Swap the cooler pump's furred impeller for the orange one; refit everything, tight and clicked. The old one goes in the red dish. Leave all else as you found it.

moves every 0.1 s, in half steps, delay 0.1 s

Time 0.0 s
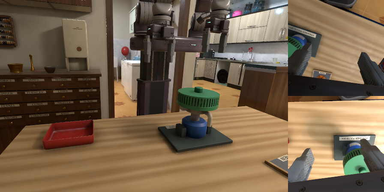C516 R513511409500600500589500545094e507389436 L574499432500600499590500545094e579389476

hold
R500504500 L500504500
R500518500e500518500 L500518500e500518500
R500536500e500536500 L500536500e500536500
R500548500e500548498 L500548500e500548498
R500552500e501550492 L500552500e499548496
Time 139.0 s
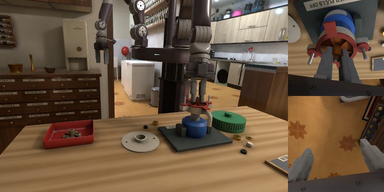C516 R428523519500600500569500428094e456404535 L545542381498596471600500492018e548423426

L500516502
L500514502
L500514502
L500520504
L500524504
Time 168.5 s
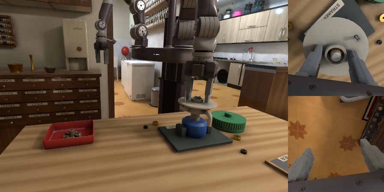C516 R428523519500600500569500428094e456404535 L545539382500600500582500443054e548424422

L483452509
L459468515
L435484524
L416494530
L404498534500500502474
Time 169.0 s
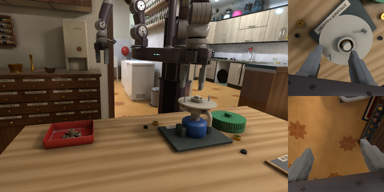C516 R428523519500600500569500428094e456404535 L537530385501600500582499443054e543418427

L400504537
L404514536
L408530534
L420552529
L435574522
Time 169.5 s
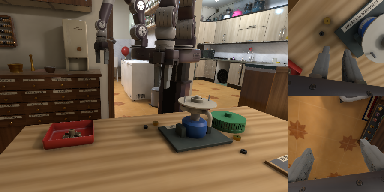C516 R428523519500600500569500428094e456404535 L512533393500600500582499443028e529419431

L453590515
L473598510
L488600507
L498596504
L502582502
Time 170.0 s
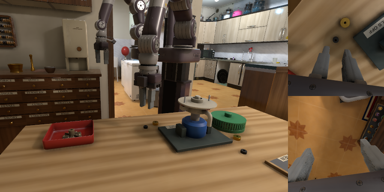C516 R428523519500600500569500428094e456404536 L501556397500600500582500443028e517437425

L504560502
L502534502
L502514502
hold
hold
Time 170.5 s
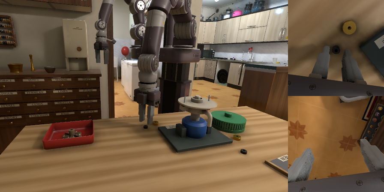C516 R428523519500600500569500428094e456404536 L501570397500600500582500443028e515449421

hold
hold
L502498500
hold
L500498500
L500498500
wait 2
L500512500
L500524500500500498500
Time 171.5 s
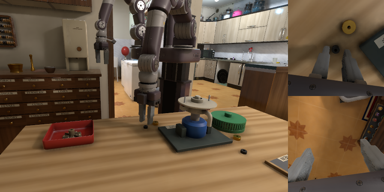C516 R428523519500600500569500428094e456404536 L501570397500600500582500443028e516449421

L500528500
L500522502
L500512502
hold
hold
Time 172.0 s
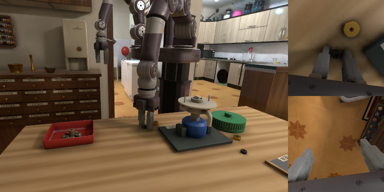C516 R428523519500600500569500428094e456404536 L500576397501600500582500443028e515454420

L502498502500500500473
hold
hold
hold
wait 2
L500480502
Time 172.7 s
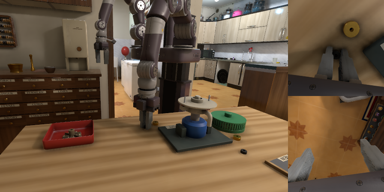C516 R428523519500600500569500428094e456404536 L501576397501600500582500443017e515454420

L500458502500500502500
L500430500
L502410500
L504396500
L506390500
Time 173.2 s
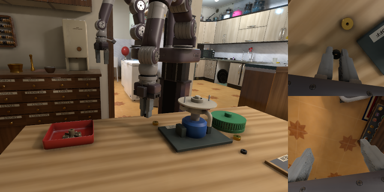C516 R428523519500600500569500428094e456404536 L501560397499600500582500443017e517443423

L516392493
L529396484
L550410473
L570428461
L585452452
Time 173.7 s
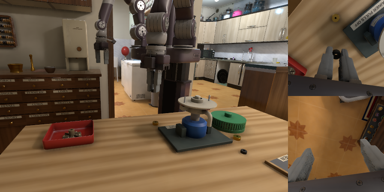C516 R428523519500600500569500428094e456404535 L508535392499600500582501443017e525423430

L591472446500502498500
L589488448
L579496455
L558502470
L535504482
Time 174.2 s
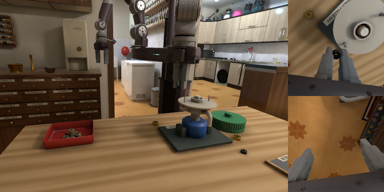C516 R428523519500600500569500428094e456404536 L529530379499600500582501442017e539420426

L516502493
L506500498
hold
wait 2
L500500504
L502504504
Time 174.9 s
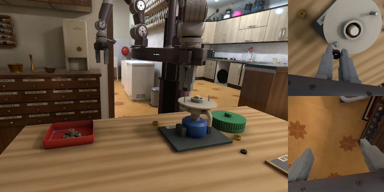C516 R428523519500600500569500428094e456404536 L532531378500600500582500442017e541422424

L502508506
L502510506
L500510504
L500508504
L500508504
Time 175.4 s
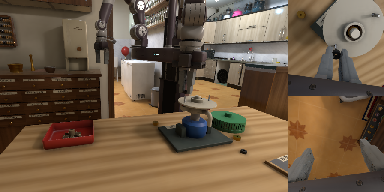C516 R428523519500600500569500428094e456404536 L533533378500600500582500442017e541423423

L502508504
L502510502
L500510502
L500510502
L500508502
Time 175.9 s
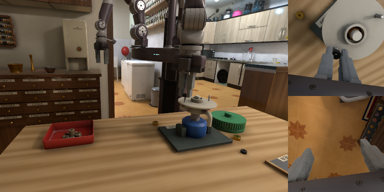C516 R428523519500600500569500428094e456404536 L533536378500600500582500442017e541425422

L500512502
L500512500
L500510500
L500508502
L500508502
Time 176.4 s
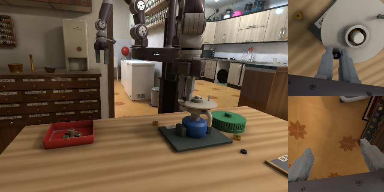C516 R428523519500600500569500428094e456404535 L533539378500600500582500442017e541427421

L500510502
L500508502
hold
hold
L500498502500500500511
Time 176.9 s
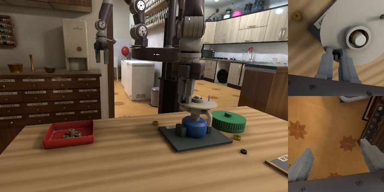C516 R428523519500600500569500428094e456404535 L533541379500600500582500442017e541428420

hold
hold
hold
L502494502
L502480502
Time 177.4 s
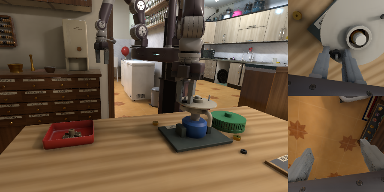C516 R428523519500600500569500428094e456404536 L533541378500600500582500442028e541428420

L502464502
L504452500
L514448497
L537462488
L563480476
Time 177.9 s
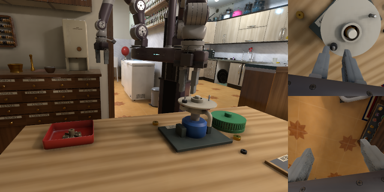C516 R428523519500600500569500428094e456404536 L535531378500600500582500442028e542423423

L586494466
L598498460
L602500459
L602502459
L600512459
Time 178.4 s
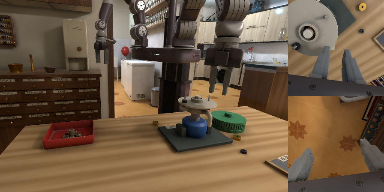C516 R428522519500600500569500427094e456404536 L558530368500600501582501442028e554425420

L596530462
L578558469
L559580478
L533598488
L514606497
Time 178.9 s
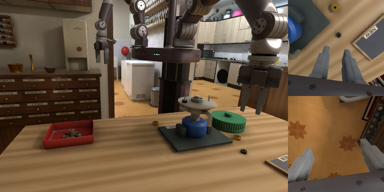C516 R428522519500600500569500428094e456404536 L578544359500600501582501442028e567440412

L502606502
L500598502
L498576502
L498550502
L498524502
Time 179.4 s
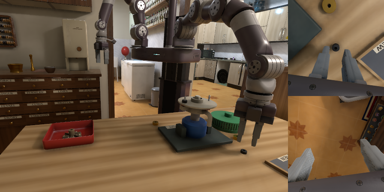C516 R428523519500600500569500428094e456404536 L579567359500600501582500442028e569461408

hold
hold
hold
hold
hold
L500510502
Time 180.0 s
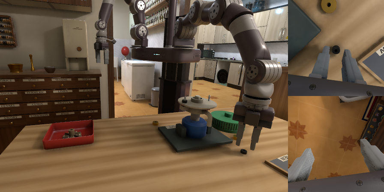C516 R428523519500600500569500428094e456404536 L579570359500600500582500442028e569464408

L500524502
L500528500
L500520500
L498508502
hold
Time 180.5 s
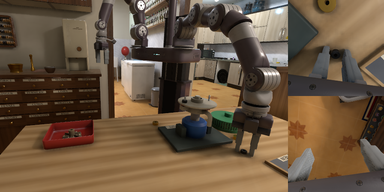C516 R428522519500600500569500428094e456404535 L579576359500600500582500442028e569469407

L500498502
L500498502498500502473
hold
hold
hold
